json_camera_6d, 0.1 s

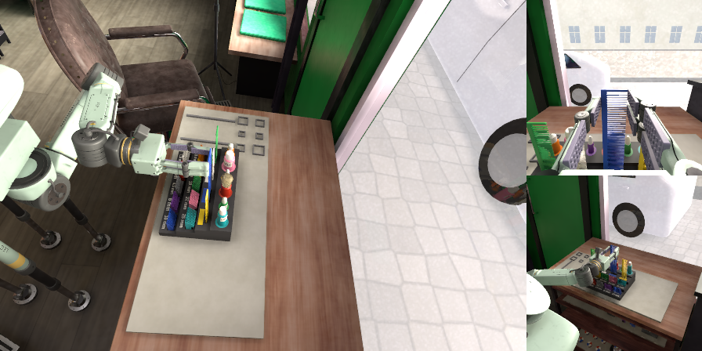R -143 -37 687, 99 11 11, -2 82 -57, 40. Base. Camera 798, 16 -56 -81
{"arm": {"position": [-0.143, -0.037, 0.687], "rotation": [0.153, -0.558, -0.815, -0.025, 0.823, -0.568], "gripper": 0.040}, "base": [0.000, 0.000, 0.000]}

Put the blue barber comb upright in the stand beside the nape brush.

{"arm": {"position": [-0.142, -0.036, 0.690], "rotation": [0.154, -0.559, -0.815, -0.025, 0.822, -0.568], "gripper": 0.034}, "base": [0.000, 0.000, 0.000]}
